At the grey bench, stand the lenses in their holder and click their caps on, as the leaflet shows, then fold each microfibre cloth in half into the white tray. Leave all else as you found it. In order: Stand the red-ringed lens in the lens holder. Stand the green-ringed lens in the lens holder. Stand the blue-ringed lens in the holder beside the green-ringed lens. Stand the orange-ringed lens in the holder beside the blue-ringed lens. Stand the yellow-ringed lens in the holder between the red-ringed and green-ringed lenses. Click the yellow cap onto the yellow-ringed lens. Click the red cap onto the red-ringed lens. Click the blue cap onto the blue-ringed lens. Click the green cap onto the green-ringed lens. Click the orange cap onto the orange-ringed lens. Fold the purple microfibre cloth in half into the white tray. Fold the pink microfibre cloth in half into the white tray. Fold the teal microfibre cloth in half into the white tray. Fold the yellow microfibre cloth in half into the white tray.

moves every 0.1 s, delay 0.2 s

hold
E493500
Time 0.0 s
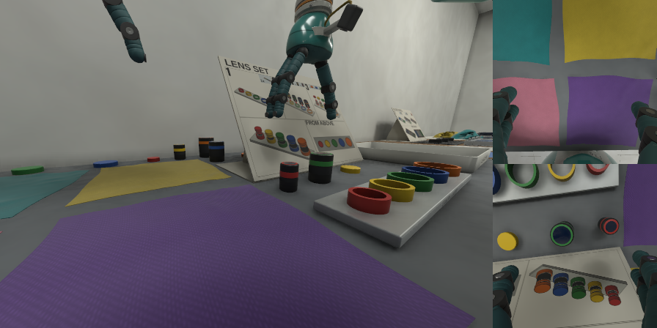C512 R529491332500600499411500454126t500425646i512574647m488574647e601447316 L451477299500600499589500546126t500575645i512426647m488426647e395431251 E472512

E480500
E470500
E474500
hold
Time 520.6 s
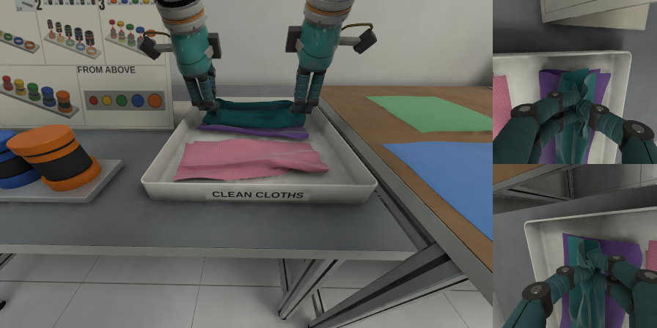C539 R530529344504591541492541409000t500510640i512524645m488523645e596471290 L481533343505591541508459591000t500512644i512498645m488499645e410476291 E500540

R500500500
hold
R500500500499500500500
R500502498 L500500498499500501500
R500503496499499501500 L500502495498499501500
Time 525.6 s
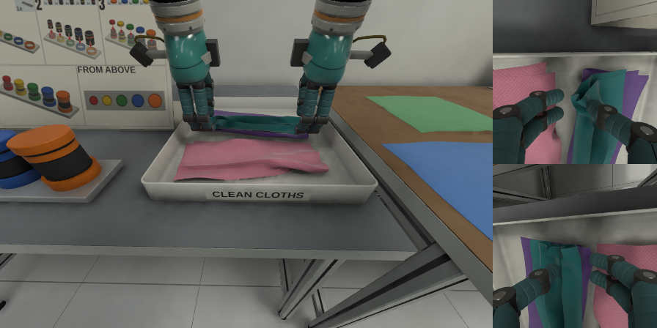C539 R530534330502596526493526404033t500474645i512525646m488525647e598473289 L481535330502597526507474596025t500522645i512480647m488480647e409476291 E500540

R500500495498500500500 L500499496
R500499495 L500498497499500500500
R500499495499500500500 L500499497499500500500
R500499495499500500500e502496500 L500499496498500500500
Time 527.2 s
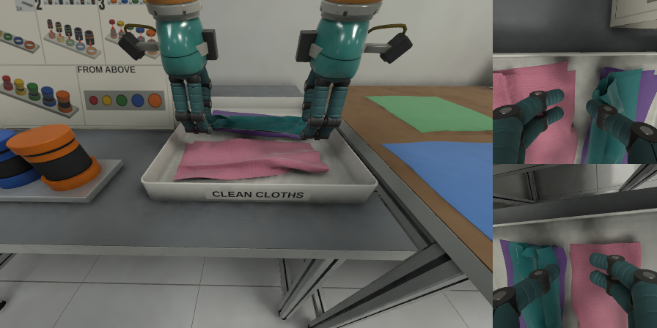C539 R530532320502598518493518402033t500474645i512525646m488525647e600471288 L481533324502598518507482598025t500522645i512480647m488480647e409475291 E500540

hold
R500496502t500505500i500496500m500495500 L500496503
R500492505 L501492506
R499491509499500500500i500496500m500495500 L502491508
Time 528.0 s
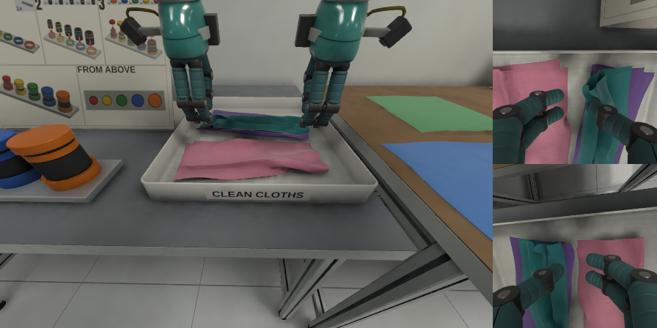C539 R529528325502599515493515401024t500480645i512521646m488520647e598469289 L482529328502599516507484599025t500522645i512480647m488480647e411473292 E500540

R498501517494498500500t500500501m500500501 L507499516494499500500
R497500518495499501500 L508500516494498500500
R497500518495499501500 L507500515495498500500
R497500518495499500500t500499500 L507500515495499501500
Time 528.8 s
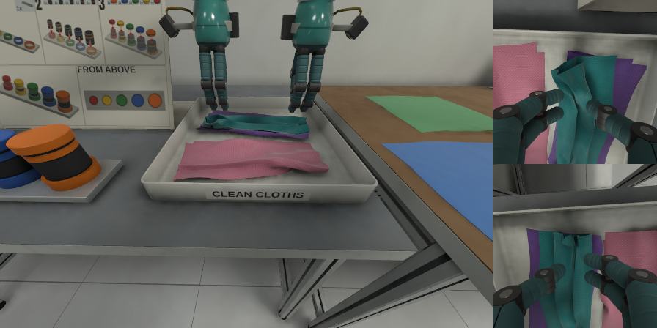C539 R527528338500600498497498400021t500480646i512518646m488519647e587469294 L488529340500600499503501600025t500522645i512480647m488480647e426471297 E500540

R498504512496499500500 L504503511496499501500
R499505508498499500500 L503505507
R499505506 L502505505
R499505504500500500500 L501505504500499500500
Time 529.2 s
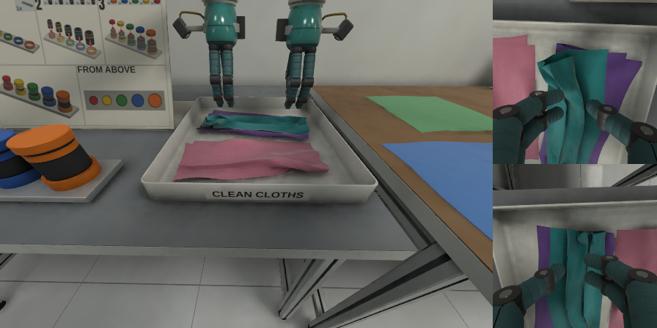C539 R526529344500600490499490400021t500480645i512518646m488518646e579469297 L490530345500600491502509600025t500522645i512480647m488480647e436471298 E500540

R500506503 L501506502
R500507502 L501507501
R500508501499500500500 L500508501
R500507500 L500507501
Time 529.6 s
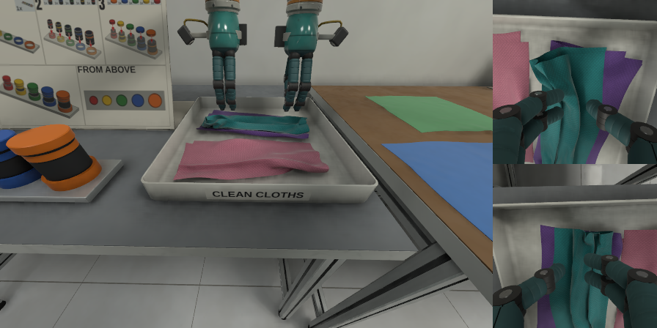C539 R526532346500599490499490401021t500480645i512518646m488518646e577470297 L491533346500600490501510600025t500522645i512480647m488480647e439471299 E500540

R500507500 L500507501499500500500
hold
hold
L500500500
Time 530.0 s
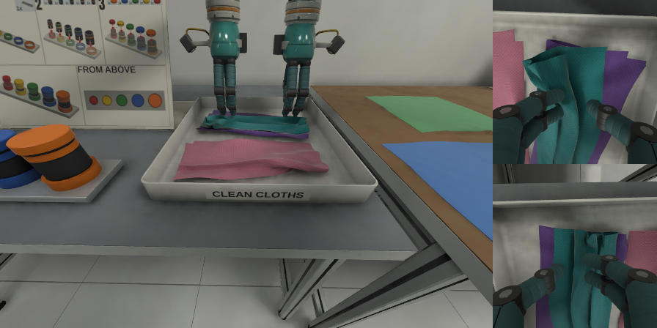C539 R525535346500599489499489401021t500480645i512518646m488518646e576472297 L491536347500599489501511599025t500522645i512480647m488480647e440473298 E500540

R500500500
hold
R500502500 L500502500
R500504500 L500504500
R500505500499500500500 L500505500
R500505501 L500505500
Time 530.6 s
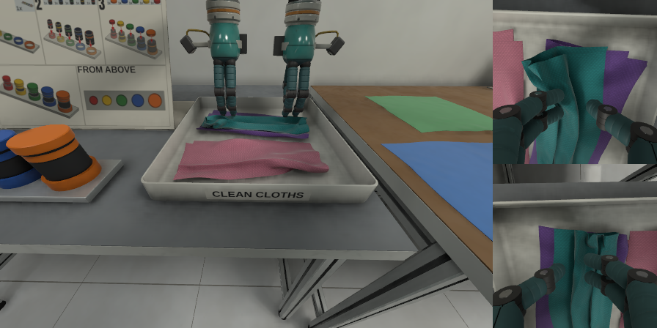C539 R525535346500599489499489401021t500480645i512518646m488518646e576472297 L491536347500599490501510599025t500522645i512480647m488480647e440473298 E500540

R500505500 L500505500499500500500
R500505500 L500505500
R500504500 L500504500
R500504500499500500500 L499504501
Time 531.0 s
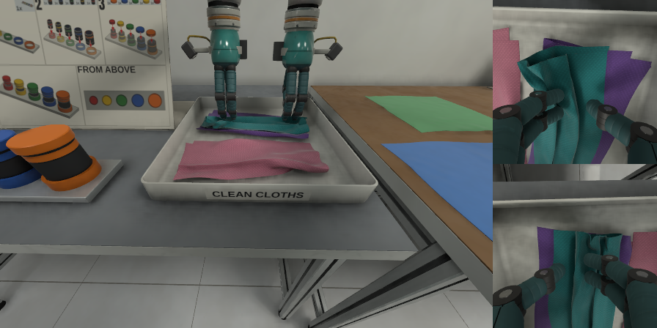C539 R526537346500599488499488401021t500480645i512518646m488518646e575473297 L491538347500599489501511599025t500522645i512480647m488480647e441474298 E500540

R500505500 L500504501
R500505500 L500505500499500500500
R500504500 L500505500
R500504500499500500500 L500504500
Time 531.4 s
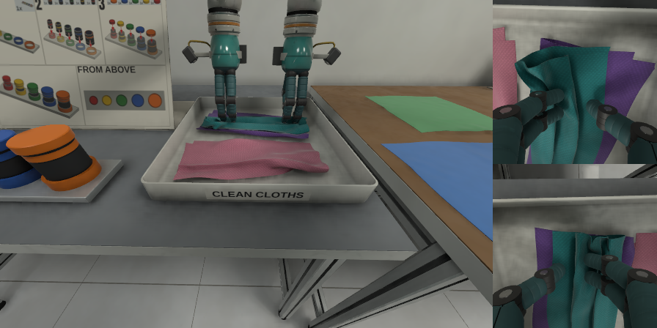C539 R525540346500599487499487401021t500480645i512518646m488518646e574475297 L491540347500599488501512599025t500522645i512480647m488480647e442475298 E500540

R500503500
R500502500 L500501500
hold
hold
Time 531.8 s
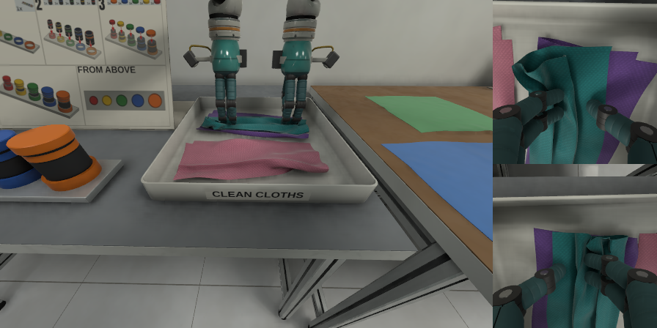C539 R525540346500599486499486401020t500481645i512518646m488518646e573475297 L491542347500599488501512599025t500522645i512480647m488480647e442476298 E500540

Rt500499501
Rt500494501i500505500m500505500 Lt500505501i500495500m500495500
R500502498501500500500t500484500i500512500m500512500 L500501499t500514500i500488500m500488500
R500502496t500482500 L500501497t500516500
R501502496501500500500t500483500 L500501497501500500500t500515500
R501502497502500500500t500488500 L500501497t500510500m500494500
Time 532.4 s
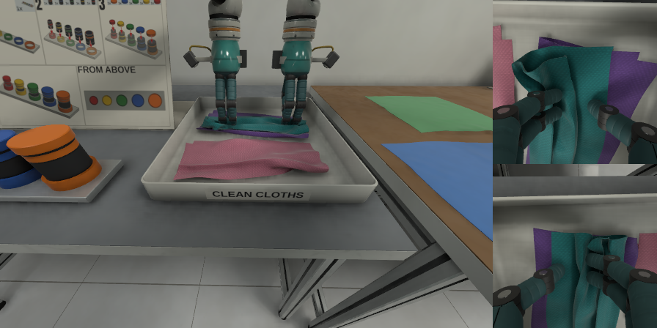C539 R525540346499599488499488401033t500475645i512525646m488525646e575475297 L491542346500599488501512599038t500528645i512473647m488473647e441476298 E500540

R500502497t500492501 L499501497501500500500m500497500
R500502497t500501501i500498500m500498500 L499501497501500500500t500503500i500501500m500501500
R500502497501500500500t500510499i500494499m500494499 L500501497501500500500t500494499i500504499m500505499
R500502496t500516498i500490498m500490498 L500501497501500500500t500486498i500509498m500510498
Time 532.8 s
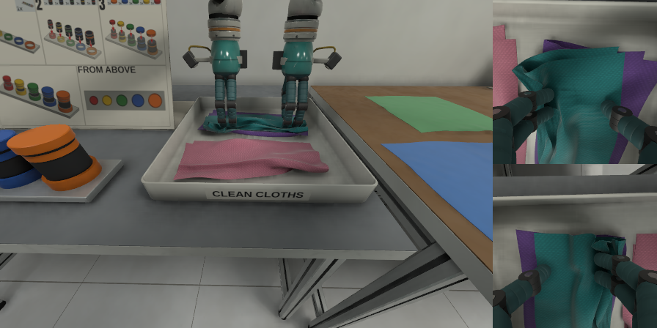C539 R525540344500599490499490401050t500463645i512530646m488530646e577475296 L491542345500599490501510599054t500539645i512468647m488467647e439476298 E500540

Rt500516497i500490498m500489498 Lt500481497i500511497m500512497
Rt500509499i500493499m500493499 L500500499t500487498i500509498m500509498
R500500499t500503500 Lt500494500i500505500m500505500
Rt500500501i500499501m500499501e500496500 Lt500509503i500491503m500490503
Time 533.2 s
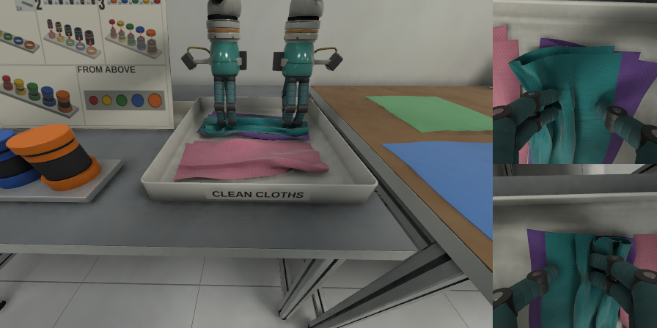C539 R525541343500600491499491400028t500476643i512522645m488522645e578476296 L491542344500600491501509600035t500528643i512476645m488476645e437477297 E500540

Rt500498501 Lt500512503i500488503m500488503
Rt500498501 Lt500510502
Rt500498501i500500501m500500501 Lm500495500
Ri500501501m500501501
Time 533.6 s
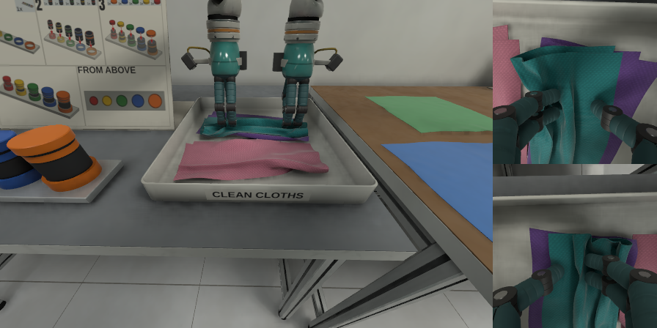C539 R525541343500600491499491400022t500479643i512519645m488519645e578475296 L491542344500600491501509600039t500529645i512473646m488473647e437477297 E500540

hold
Rt500498501 Lt500503500
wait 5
R501500502496500499500t500498501i500501500m500501500 Lt500507501i500494500m500495500
R501498502493500499500t500495501i500505500m500505500 Lt500512501i500491500m500491500
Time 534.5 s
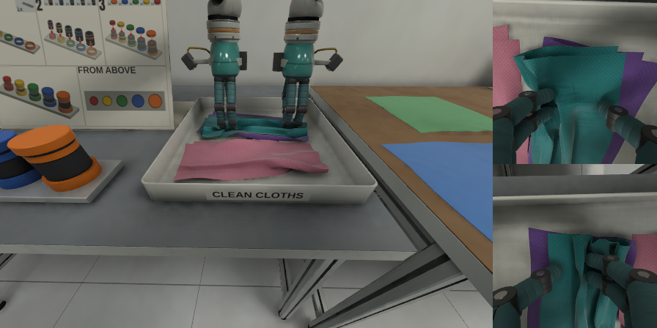C539 R525541343500600491499491400025t500477644i512520646m488519646e578475296 L491542344500600491501509600049t500534645i512468647m488468647e437477297 E500540

R500499501495500500500t500489501i500512501m500512501 L500501500t500512500
Rt500487500i500515500m500515500 L499501499t500511500i500494500
Rt500488500i500512500m500512500 L499502498500500500500
Rt500490501 L500502498t500504500
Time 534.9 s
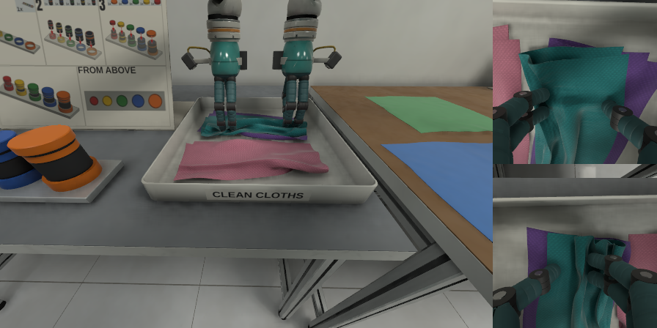C539 R526540343500599484499484401037t500472645i512526647m488526647e575475296 L491542344500600491501509600065t500543646i512461647m488461647e437477297 E500540

Rt500493501 L500502498500500500500i500501500m500501500
Rt500494501 L500502498t500494500i500505500m500505500
Rt500495500 L500501498500500500500t500486499i500510499m500510499
R500502500 L500501498t500482498i500512498m500512498
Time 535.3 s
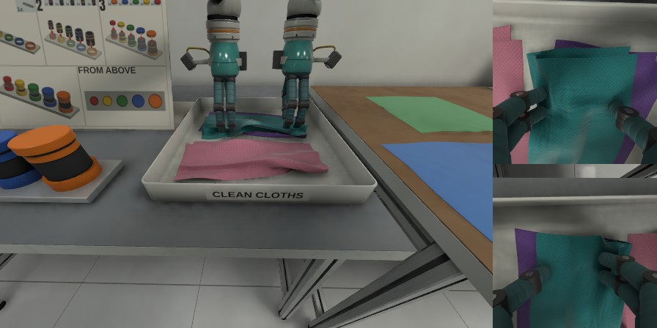C539 R525540343500599485499485401055t500463645i512535646m488535647e575475297 L491542343500600492501508600071t500547646i512459647m488459647e436477297 E500540

R500502499501500500500 L500501498500500500500i500510499m500510499
R500502498 L500501498501500500500t500492499i500507499m500507499
R500502498501500500500t500499500i500499500m500499500 Lt500497500i500505500m500505500
R500502498502500500500t500504500i500497500m500496500 Lt500499501m500503501
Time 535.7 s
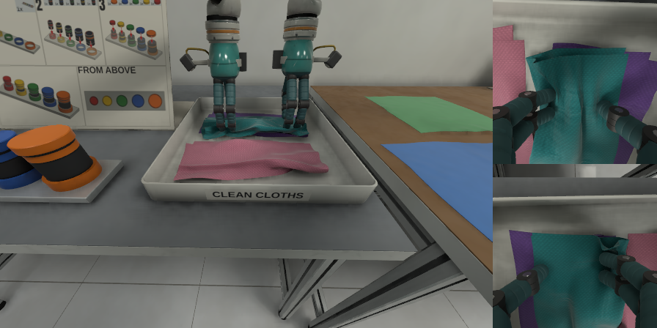C539 R525540343500599486499486401058t500460645i512536646m488536647e576475296 L491542342500600493501507600042t500531644i512472646m488472645e434477297 E500540

R500502497t500509499i500494499m500494499
R500501497501500500500t500510499i500493499m500493499 Li500501501
R500501498501500500500
Rt500496501i500505501m500506501
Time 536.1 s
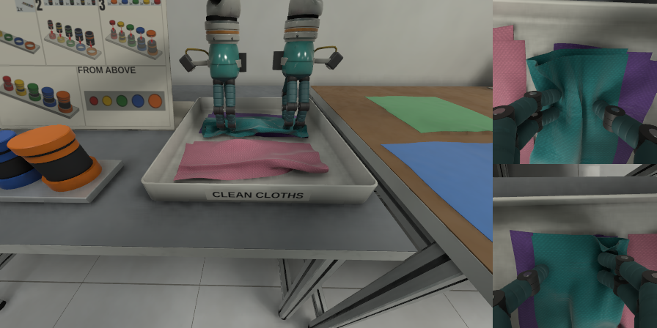C539 R525540342500599488499488401053t500463645i512533646m488533647e577475296 L491543342500600493501507600037t500529644i512475645m488475646e434477297 E500540

Rt500493502m500507501
Rt500492502 Lt500501501
Rt500494501
Rt500495500
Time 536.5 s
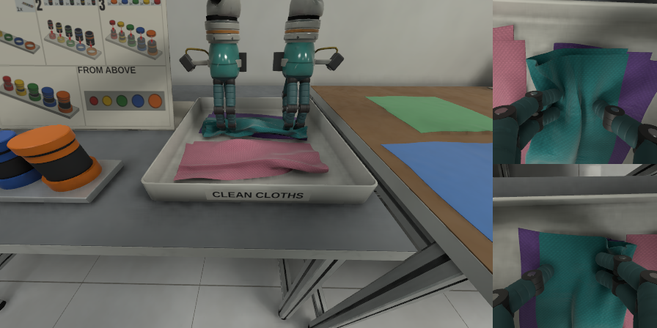C539 R525540341500599489499489401050t500466645i512533647m488533647e578475296 L491542342500600493501507600037t500529645i512475646m488475646e434477297 E500540

hold
hold
hold
Rt500494500i500505500m500505500 L500500500498500500500
R500501500500500500500 L500499500496500500500
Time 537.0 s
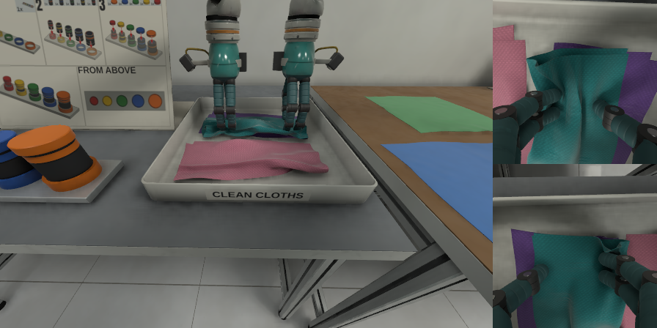C539 R525540342500599489499489401057t500461646i512535647m488535647e578475296 L491542342500600493501507600037t500529645i512475646m488475646e434477297 E500540

Rt500494500 L500498501496500500500
R500501499 L500499501496500500500
R500501498501500500500
Rm500502500
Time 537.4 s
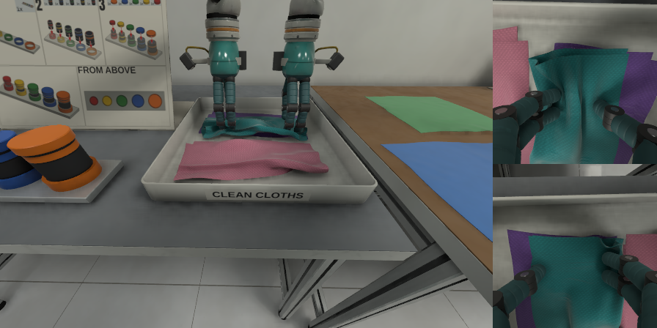C539 R525540341500599490499490401065t500457645i512539647m488539647e579475296 L490542342500599488501512599038t500530646i512475646m488475646e436477297 E500540

R501501499
R500501498t500499500
Ri500499500m500499500
Rt500505500i500496500m500496500
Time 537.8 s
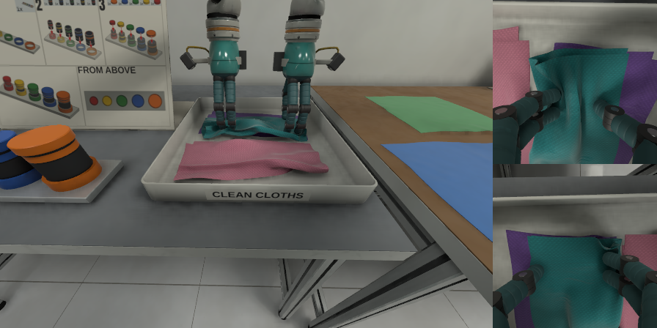C539 R525540341500600491499491400068t500455645i512540647m488540647e580475295 L491542342500599487501513599038t500530646i512475646m488475646e437477297 E500540

Rt500509499i500494499m500493499
Rt500512499i500493499m500492499
Ri500494499
R500500499t500505500i500495500m500496500
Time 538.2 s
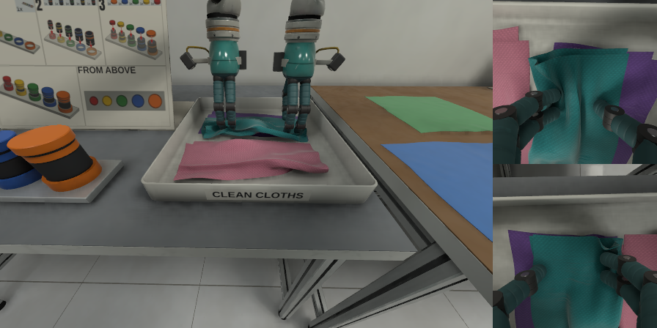C539 R525540341500600491499491400058t500460645i512536646m488536646e580475295 L491542342500599487501513599038t500530646i512475646m488475646e437477297 E500540

Rm500497500
hold
hold
hold
Rt500500501
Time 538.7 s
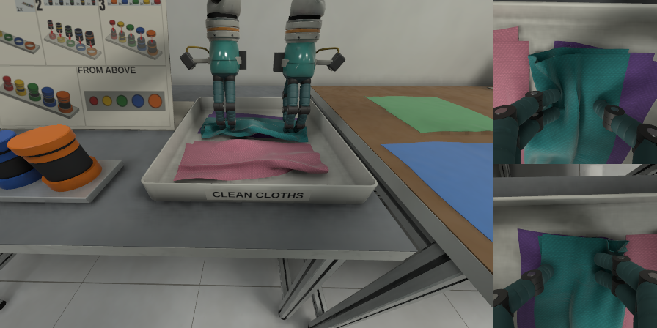C539 R525540340500600491499491400046t500467645i512530646m488530646e580475295 L491542342500599487501513599038t500530646i512475646m488475646e437477297 E500540

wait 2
Rm500499501
L500501500499500500500
L500501500497500500500
Rt500492500i500509501m500509500 L500501500497500500500
Rt500489500i500511501m500511500
Rt500489500
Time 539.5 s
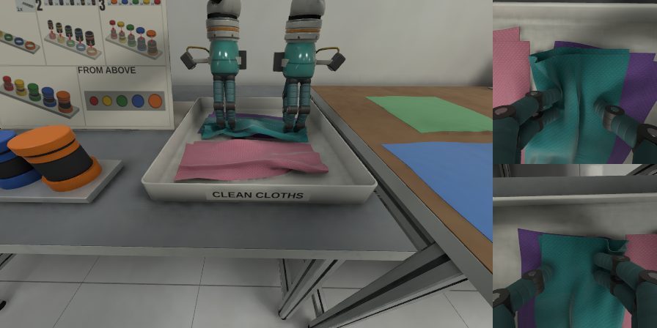C539 R525540340500600491499491400048t500466646i512531646m488531647e580475295 L491542342500599485501515599037t500530645i512475646m488475646e439477297 E500540

Rt500492500
Rt500495500
L500501500499500500500
hold
